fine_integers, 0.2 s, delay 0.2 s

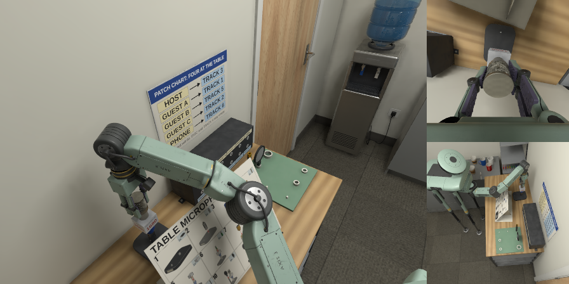R 777 90 226, 0 0 -100, -44 90 0, 41. Base. Camera 266 166 828, 62 -45 -64, -62 -78 -6
77682,8954,22603,-7036,30582,37,4132,0,0,0

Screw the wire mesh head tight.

77661,8965,22598,-2377,31298,12,3532,1,2,3
